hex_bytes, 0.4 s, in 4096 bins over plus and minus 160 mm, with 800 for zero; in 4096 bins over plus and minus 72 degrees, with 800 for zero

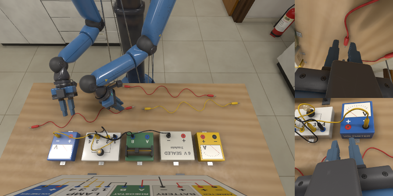R -367 665 286, 14 58 -80, -98 0 -17, 23. L -138 718 349, 43 90 0, -22 11 97, 23. Base. Camera 1577, 0 88 48, 100 0 0

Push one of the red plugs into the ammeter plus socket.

800800800800800800C0876684199A7AE7757FBC17800800800
